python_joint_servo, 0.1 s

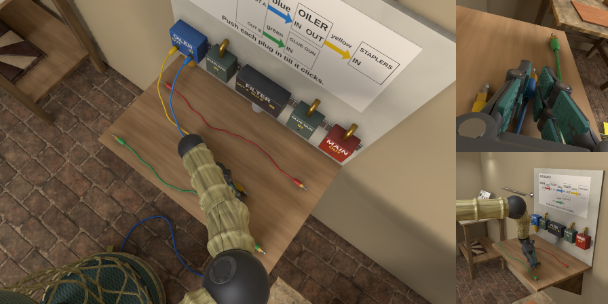R joints 92 -2 48 80 84 107 164, 729 -26 833, 9 -86 -50, -99 -11 1, 15. Torso joints 717. Camera 591 -126 1851, 21 24 -95, 81 -59 3
arm.servo_j([1.603, -0.033, 0.837, 1.393, 1.468, 1.866, 2.870])
arm.gripper.move(0.015)
torso.move(0.717)

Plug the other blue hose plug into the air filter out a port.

arm.servo_j([1.622, -0.036, 0.843, 1.421, 1.456, 1.857, 2.857])
arm.gripper.move(0.000)
